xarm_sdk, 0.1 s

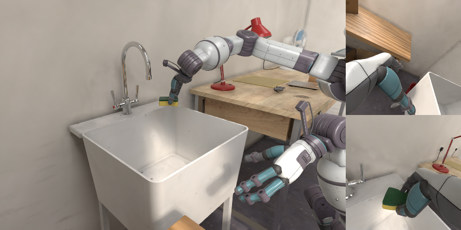R 895 -272 943, 33 -11 -94, -14 -99 7, 43, tips 22 21 154, 30 84 155, 6 85 155. L 689 304 897, 72 -40 -56, -40 -91 13, 119, tips 21 13 152, 30 -130 154, 6 -130 154. Camera 891 826 1267, 0 -94 -35, -100 0 0
right.set_servo_cartesian([894.8, -271.5, 943.0, 175.8, -19.9, -6.4])
right.set_gripper_position(307)
right.move_thumb(21.8, 21.3, 153.6)
right.move_index(29.8, 84.0, 155.1)
right.move_middle(6.2, 85.3, 155.4)
left.set_servo_cartesian([689.0, 304.0, 897.3, 166.5, -54.7, -12.7])
left.set_gripper_position(850)
left.move_thumb(21.4, 13.5, 151.9)
left.move_index(29.9, -129.6, 153.6)
left.move_middle(5.8, -130.1, 154.5)

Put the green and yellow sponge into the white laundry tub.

right.set_servo_cartesian([897.8, -263.0, 935.9, 175.8, -19.4, -4.9])
right.set_gripper_position(196)
right.move_thumb(22.0, 28.0, 153.4)
right.move_index(29.8, 80.9, 154.1)
right.move_middle(6.3, 81.2, 154.5)
left.set_servo_cartesian([688.9, 304.0, 897.3, 166.5, -54.7, -12.7])
left.move_thumb(21.3, 13.5, 151.9)
